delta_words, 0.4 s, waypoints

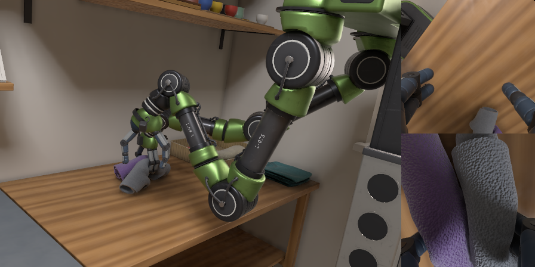R -151 485 1321, 0 100 0, 69 0 -72, 44, tips 0 -31 146, 12 30 147, -12 30 147. L -117 340 992, 5 100 -5, -100 5 8, 92, tips 0 55 146, 12 -54 147, -12 -54 147. Base. Camera 533, 3 23 97, 99 -13 0

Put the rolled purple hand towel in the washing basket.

R right 5 up 34 away 1 cw 1 close 5t500503499i500498500m500497500 L open 1t500501500i500500500m500500500 B500500500
